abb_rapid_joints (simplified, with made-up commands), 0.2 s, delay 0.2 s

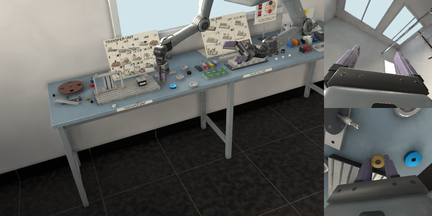R joints 5 8 9 71 -29 -76 -2, 437 -333 854, 0 0 -100, -34 94 0, 35. L joints -37 9 6 126 0 17 36, 422 290 1241, 96 -6 28, 18 90 -40, 94. Torso joints 662. Base. Camera 1478 1294 1871, -44 -71 -55, -81 57 -9
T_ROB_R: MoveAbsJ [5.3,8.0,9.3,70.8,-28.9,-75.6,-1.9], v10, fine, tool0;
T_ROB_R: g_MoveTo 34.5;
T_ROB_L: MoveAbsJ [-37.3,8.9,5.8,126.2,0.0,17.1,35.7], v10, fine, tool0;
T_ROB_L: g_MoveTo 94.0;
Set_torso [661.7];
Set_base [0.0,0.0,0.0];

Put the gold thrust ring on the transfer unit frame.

T_ROB_R: MoveAbsJ [13.5,7.9,13.6,70.4,-32.5,-85.0,-4.5], v300, fine, tool0;
T_ROB_R: g_MoveTo 0.3;
Set_base [-0.1,0.0,0.0];
